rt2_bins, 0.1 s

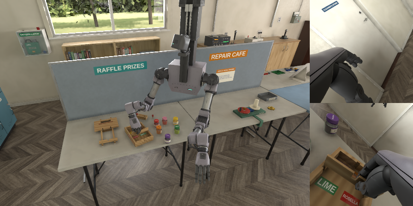R 444 -271 838, -7 -7 -100, 59 80 -10, 0, tips 15 40 124, 21 55 126, 5 54 125, -12 43 56, -28 40 51. L 716 292 891, 41 16 -90, -90 -7 -42, 96, tips 15 12 123, 26 -105 124, 5 -106 125, -16 -106 122, -40 -102 103. Base. Camera 1428 348 1789, -78 -36 -50, -41 91 -2

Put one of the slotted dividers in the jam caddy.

0 128 128 128 131 127 130 255 128 128 128 128 128 128 128 128 128 128 128 128 128 128 128 128 128 128 128 128 128 0 128 128 128 128 128 128 128 128 128 128 128 128 128 128 128 128 128 128
